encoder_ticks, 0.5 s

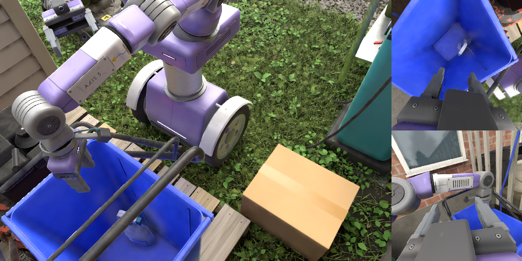R joints -34 27 -16 126 -54 -59 23, 448 131 963, 43 90 0, 90 -43 -6, 82. L joints 10 62 16 44 -36 77 -44, 628 245 738, 1 2 -100, -78 -63 -2, 56. Torso joints 20. Camera 707 697 1362, -43 -41 -80, -61 79 -7
1657,2359,1861,3483,1439,1378,2304,82,2159,2753,2232,2545,1633,2921,1547,56,20

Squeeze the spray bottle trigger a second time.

done
